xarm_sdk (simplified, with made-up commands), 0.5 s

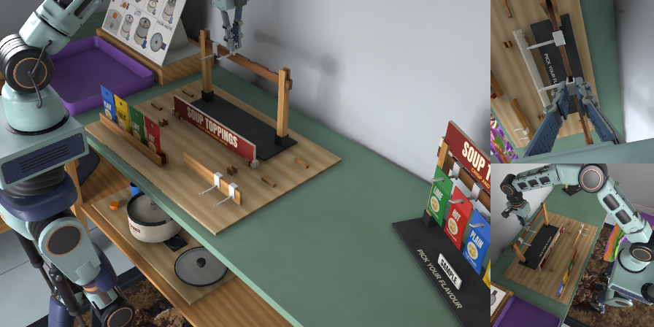R 662 25 275, 6 0 -100, 100 3 6, 14. Base. Camera -392 -1250 1050, 53 61 -59, 76 -65 0
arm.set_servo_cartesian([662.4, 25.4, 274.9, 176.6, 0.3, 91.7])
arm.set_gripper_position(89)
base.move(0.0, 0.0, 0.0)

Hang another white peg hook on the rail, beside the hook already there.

arm.set_servo_cartesian([663.0, 26.1, 250.5, 177.9, 0.3, 91.5])
arm.set_gripper_position(57)
base.move(-0.1, 0.3, 0.0)
